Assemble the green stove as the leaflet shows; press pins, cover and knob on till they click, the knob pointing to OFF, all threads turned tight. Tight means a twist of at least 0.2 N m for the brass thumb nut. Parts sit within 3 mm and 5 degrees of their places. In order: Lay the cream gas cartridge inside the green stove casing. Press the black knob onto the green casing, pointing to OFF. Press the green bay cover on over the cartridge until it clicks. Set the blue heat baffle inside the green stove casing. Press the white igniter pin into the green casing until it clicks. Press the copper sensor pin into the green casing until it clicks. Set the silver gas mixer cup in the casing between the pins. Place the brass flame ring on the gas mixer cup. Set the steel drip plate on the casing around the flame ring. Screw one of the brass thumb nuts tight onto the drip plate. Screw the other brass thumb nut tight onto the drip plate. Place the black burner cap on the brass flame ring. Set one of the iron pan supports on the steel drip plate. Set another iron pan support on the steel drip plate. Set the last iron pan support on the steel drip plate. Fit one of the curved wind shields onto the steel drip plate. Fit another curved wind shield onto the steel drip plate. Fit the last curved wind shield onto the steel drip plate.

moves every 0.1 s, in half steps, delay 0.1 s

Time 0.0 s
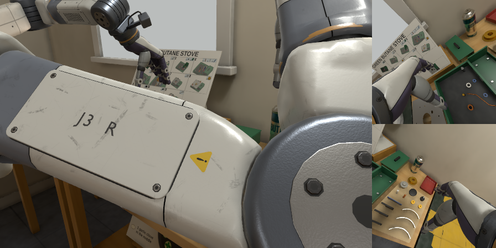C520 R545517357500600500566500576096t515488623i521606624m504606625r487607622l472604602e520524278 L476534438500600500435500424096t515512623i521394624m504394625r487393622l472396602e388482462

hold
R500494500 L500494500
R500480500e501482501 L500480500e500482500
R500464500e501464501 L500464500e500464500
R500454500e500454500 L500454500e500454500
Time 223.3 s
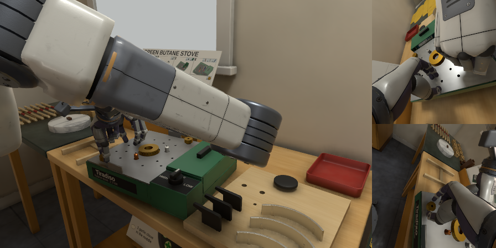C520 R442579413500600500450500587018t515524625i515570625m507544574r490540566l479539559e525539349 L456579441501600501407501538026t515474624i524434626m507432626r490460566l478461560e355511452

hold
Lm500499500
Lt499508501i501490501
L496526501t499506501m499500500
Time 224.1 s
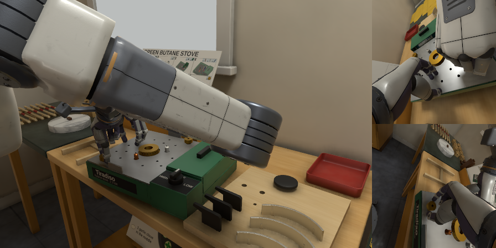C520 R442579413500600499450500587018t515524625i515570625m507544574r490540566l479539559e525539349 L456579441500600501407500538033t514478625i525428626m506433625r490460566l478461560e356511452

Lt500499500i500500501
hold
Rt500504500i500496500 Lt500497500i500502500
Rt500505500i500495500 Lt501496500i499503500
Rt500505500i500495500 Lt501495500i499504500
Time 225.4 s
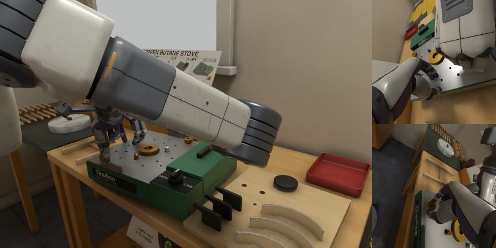C520 R442579413500600499450501587011t515528624i515562625m507544572r490540564l479539557e525539349 L455579441499600501407499538025t515475625i523436625m506434625r490460566l478461560e355510453

R501502501501506501500t502520494i502483494m500500497l501501498 Lt501490499
R503502503501514501500t503522493i503481493m500500497r500500497l501501498 Li500498501
R500502503500520500500t503526492i504477491m500500497r500500497l500500498
R500502503500520500500t504529490i505474489m500500497l500500498 L500524497t501489498i500497500
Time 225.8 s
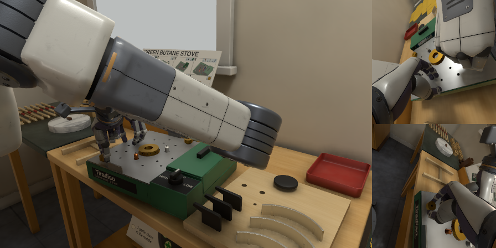C520 R442579413500600500454500589010t514528624i515563625m507544568r490540561l479540555e524540348 L455579441499600501407499538025t515475625i524435625m506434625r490460566l478461560e355510453

R500502503500514500500t505532488i506471487m500500497r500501497l500500498
Rt506535485i506469484m500500497l500501498
Rt507536484i506468483 Lt501489498i501498501
Ri506468484m500501498r499501499l500501499 Lt501488498
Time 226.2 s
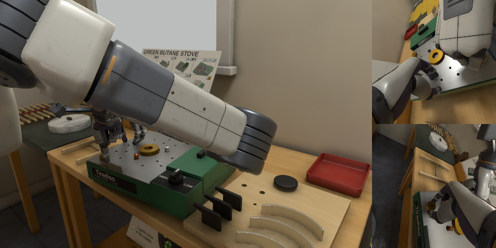C520 R442579413500600500463500593009t513529624i515561625m507544565r490541557l479541552e523542349 L455579441499600501407499538025t515474625i523434625m506434625r490460566l478461560e355510453

Lt501488497
R501502501 Lt501491498
Rt507535484r500502499 Lt501495498
R500502503 Lt500501500i501494502
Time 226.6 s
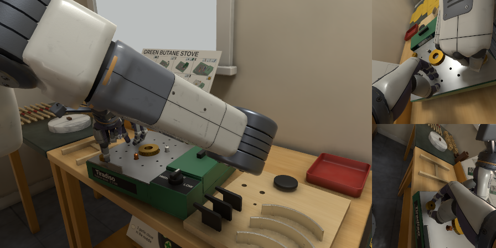C520 R443579413500600500463500593009t514530624i516561625m507545563r490542557l478542551e523542349 L456579441500600501407500538013t516464623i523437624m506435624r490460566l478461560e355511452

Lt500504501i501493502m501498501
Lt499508502i501492502
Rt503518494i502483493 Lt499509502i501491502m501497501
Rt499500500i500499500 L494522500t499510502
Rt500498500i500502500 L494524500t499512503i501490503m500497502
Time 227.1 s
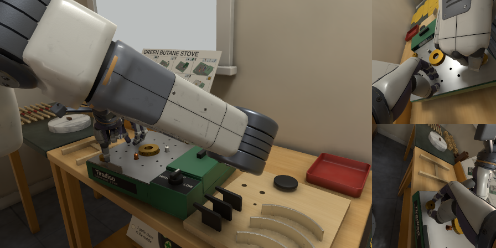C520 R443579413500600500463500593009t514529624i515562625m507545563r490543556l478542551e523542348 L456580441501600500407501538014t516465623i523437624m507435624r490460566l478461560e355511452

Rt501497500i501504500 Lt499512503i501490503m500497502
Rt501495500i500506500m500500502r500499502l500499501 L496526499t499513503i501489503
R501502501i500507500m500499506r500499504l500499504 Lt499513502
Rt501497500i499504500r500496505l500499503 Lt499513502i502489502
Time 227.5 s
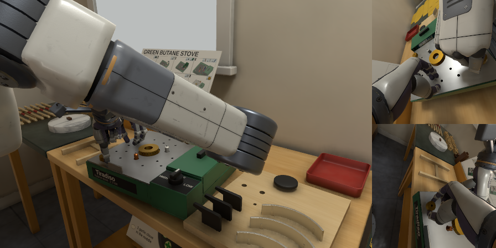C520 R442579413500600500463500593015t514525624i516566625m507545563r490543556l478541551e523542349 L456579441501600500407501538018t515469624i523436625m506434625r490460566l478461560e355511452

Rt501500500m499500506r500498506l501499505 L496526499t499513502i502489502
R500502503500494500500m499500505r500500504
R496502501499484501500m500500502r500501503l500500503 Li502489501
R494500500499476501500t500501500m500500502r500500502l500500502 Li502488501
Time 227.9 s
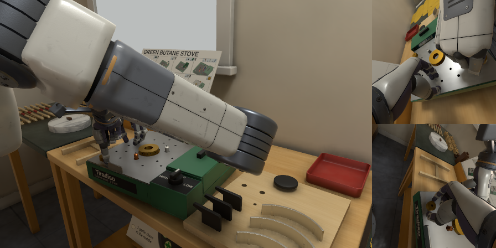C520 R442579413500600500462500592019t515523624i515570625m506544570r490540563l479540557e523542349 L456579441501600501407501538023t515473624i523435626m507433626r490460566l478461560e355511452

R499500501500472500500m500500502r500500502
R501502501500470500500m500499503 Li501493501
R503502503500470500500m500500502r500500501l501499501 Li500495501
R500502503499476501500m500500501 Lt501507501i500496501m499498500
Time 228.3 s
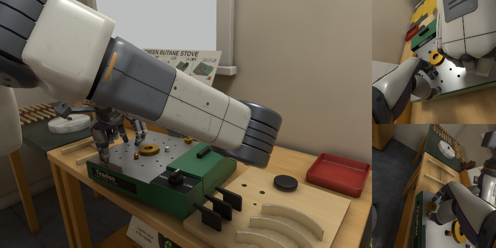C520 R441579413500600500446500584018t515524624i515570625m506544573r490541565l478540559e525539349 L456579440501600501407500538028t514475625i525429626m507433626r490460566l478461560e355511452

R501500504 Li500497501m499499500
Li500498501
Lt502506500i500499500m500501499
Lt502505501i500499500
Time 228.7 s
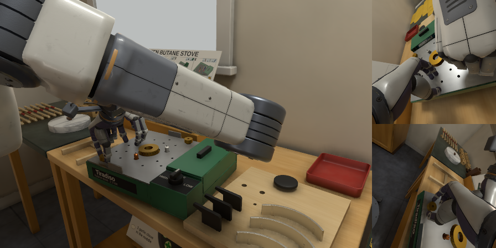C520 R441579413500600500437500578018t515524624i515570625m506544574r490540566l479539559e526537349 L456579440501600500407501538029t514476625i524430626m506432626r490460566l478461560e355511452

Rt500504500i500496500 Li500499500m501501500
Lt502503501i500501500
R503502503t500504500
Rt500499500i500496500 Lt503503501i500502500m500501500
Ri500496500 Lt503502501i500503500
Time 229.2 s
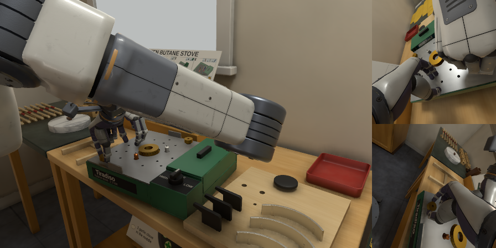C520 R442579413500600500438500578014t515526624i515567625m506544574r490540566l479539559e526537349 L456579440501600501407500538029t514475624i524430626m507433626r490460566l478461560e355511452

Ri500496500 Li499504500
Rt500507499i500494499 Lt503501501
Rt502524493i503479492m500500498r500500498l500501498 Li499505499
Rt504538484i507466482m500500497r500500497l500500497 Lt504500501i499506499
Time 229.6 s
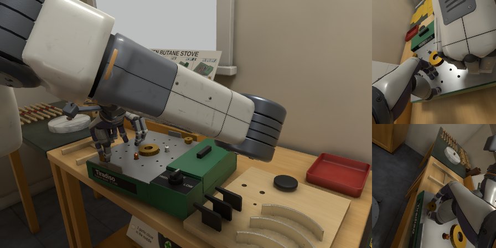C520 R442579413500600500438500578012t515527624i515564625m506544574r490540566l479539559e526537349 L456579440501600501407501538028t514475625i524430626m506434626r490460566l478461560e355511452

Rt505541480i508462478m500500497
Rt505541480i508461478m500500497r500500497l501500498 Lt504500501i500501500
Rm500500497r500500497l501501498 Lt503501500i500499500
Rm500500497l501501498 Li500498500
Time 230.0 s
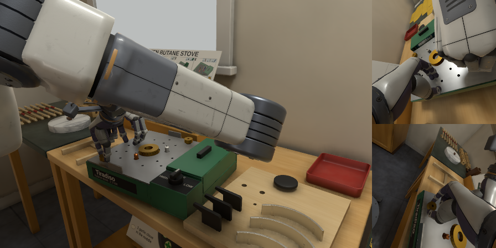C520 R442579413500600500438500578009t515529624i516562625m507544570r490540562l479539556e526537349 L456579441500600501407499538023t515473625i523436625m506434626r490460566l478461560e356511452

Rm500500497r500500497l500500498 Lt503500500
Rm500500497l500500498 L494526500
R500502503500508500500 Li501498501m500499500
R500502503500516500500t506541480m500500497r500501498l500501498 Li501498501
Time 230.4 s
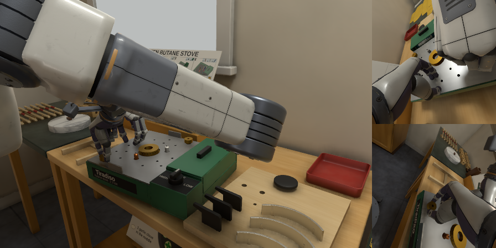C520 R442579413500600500439500579009t515529624i516562625m507544566r490540559l479540553e526537349 L456579441500600501407500538024t515474624i523435625m506434625r490460566l478461560e355511452

R500502503500522500500 Li501497501
R501502504500522500500 Lt503499501
R501502504500516500500t508541479m500501498r499501498l500501499
hold
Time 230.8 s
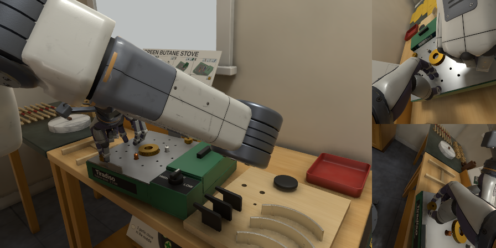C520 R442579413500600500449500586009t512529624i516562625m507544564r490541557l479541552e525539348 L455579441500600501407500538024t515473624i524435625m506433625r490460566l478461560e355511452

hold
Rt510541479r500502499 Li500497500
hold
R503502503500508500500t511542478i508460477
R503502503500520500500
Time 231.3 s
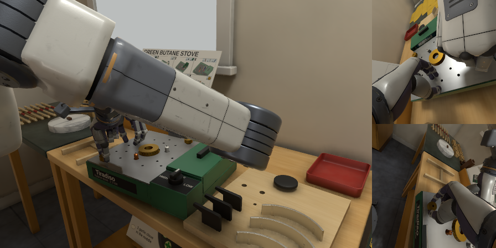C520 R442579413500600500451500587009t512530624i516562625m507545563r490543556l478542551e524540348 L455579441500600501407499538024t515473625i524433625m506433625r490460566l478461560e355511452

R503502503500524500500t512543477i508460476 Li500499501
hold
hold
Li500499500
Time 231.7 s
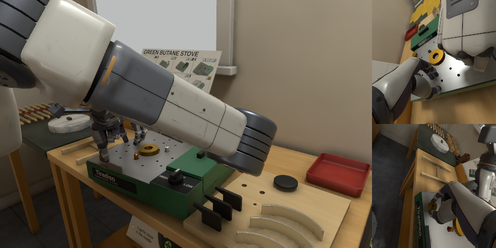C520 R441579413500600500461500592009t510530623i516562625m507545563r490543556l478542551e523543348 L455579441500600501407500538024t515473625i524433626m506433625r490460566l478461560e356511452

Lt503500500
R503502503500504500500t515543477
R503502503500516500500
R501502504500526500500 Lt502500500i500500501
R501502504499522501500
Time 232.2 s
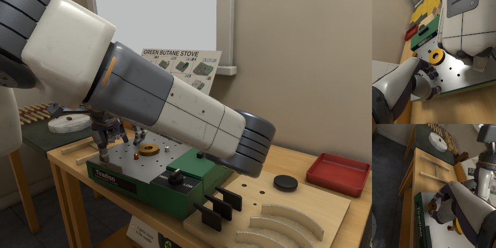C520 R441579413500600500466499594009t509530623i517562625m507545563r490543556l478542551e522543348 L455579441500600501407500538025t515473624i524433625m506433625r490460566l478461560e355511452

Rt518543476i508461477
hold
Li500499500
hold
R503502503499506499500t520544476i508461478
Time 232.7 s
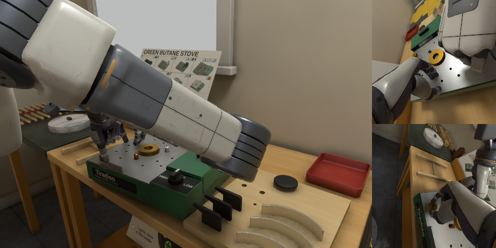C520 R441579413499600500472500596008t508530623i517562625m507545563r490543556l478542551e521545349 L456579441501600501407501538025t515474624i523434626m506433625r490460566l478461560e355511452

R503502503499514499500e494504509 Lt503499500
R503502503500516500500t521544475
Lt503498500i501500500
R503502503500506500500
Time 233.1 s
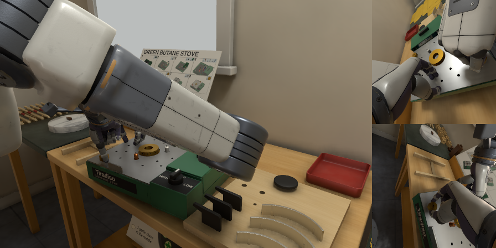C520 R441579413499600500478500598008t508530623i517562625m507545563r490543556l478542551e520546350 L455579441501600501407500538025t515473624i523433625m506433625r490460566l478461560e355511452

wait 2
Rt518535485i505469485 Lt502498501
Rt507513497i501489497
Rt500499500i500501500
Rt501497500i500503500 Li499501500
R503502503t501495500i500505500
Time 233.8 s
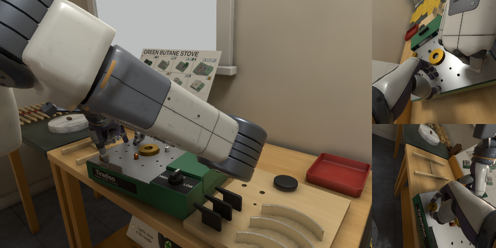C520 R441579413500600500479500598011t506528623i517563625m507545563r490543556l478542551e520546350 L455579441500600501407500538024t515472625i524433625m506433625r490460566l478461560e355511452

Rt506491500i499510500m500499505r500498504l500499501
Rt507493501i498511500m500498507l501498505
Rt506497501i498504500m500499508r500498507l500499504
Ri499499500m500500506r500500504l500499503
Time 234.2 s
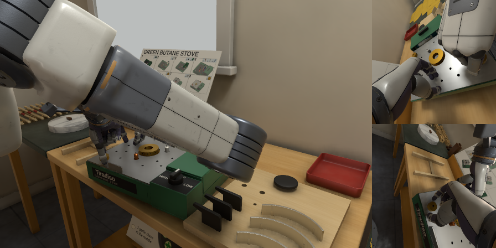C520 R441579413500600500480500598024t513520624i515575625m507543569r490541560l478540555e519546350 L455579441500600501407499538024t515473625i523434625m506433625r490460566l478461560e356511452

Rm500500505r500500502l500500502
R501498501t501501500r500500502 Li500501501
R501482501r500500502l501500502
R501464501 L496524499
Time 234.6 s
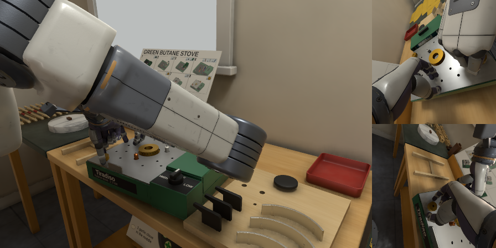C520 R441579413500600500480500598021t514521624i515572625m507543574r490541563l478540557e519546350 L455579441500600501407500538024t515473625i523434626m506433625r490460566l478461560e356511452

R501452504r500500502l500500502 L496506499
R501452504 L496484499t503498499i501499500
R501466501r500499501 L497454500t502499499
Rr500499501l501500501 L492426503499496499500t499501499
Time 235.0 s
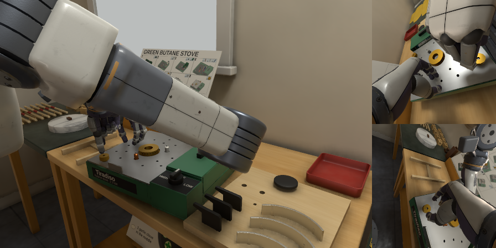C520 R442570413499600500480500598021t515521624i515572625m507543574r490541565l478540559e520544354 L455578441500600500407500538022t517471625i524435626m506433625r490460566l478461560e355510453

L456430505500482500500t498501500i500499499e443452503
Rl501499501 L417450511500468500500t498501500e407450498
L387474515500456500500e377454488
Re501500504 L373492515499452501500
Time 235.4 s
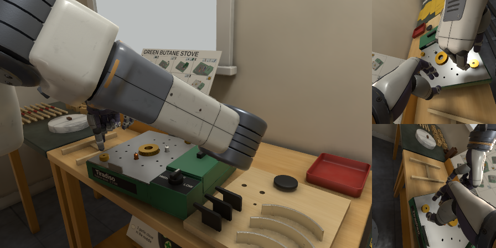C520 R442569413499600500480500598021t515521624i515572625m507543574r490540566l479539560e520543354 L445565442500600500403500524023t516472624i524434625m506433625r490460566l478461560e345502453

L371498514499450501500
L371500514499448501500
L373504512497450500500
L380502514497452500500
